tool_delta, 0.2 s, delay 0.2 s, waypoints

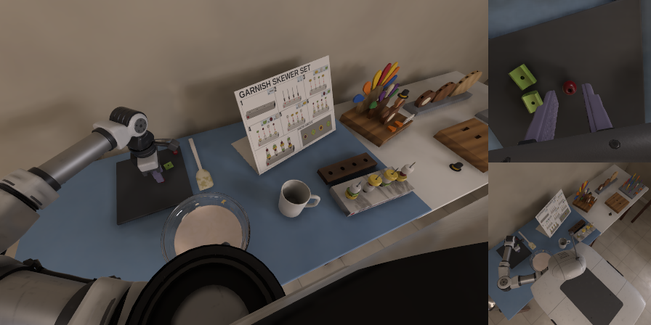R -284 551 380, 0 100 -1, 34 -1 -94, 31. Base. Head -22 52. Camera 605, 0 79 61, 100 0 0

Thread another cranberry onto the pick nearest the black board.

R500500522500500500500 B499500500
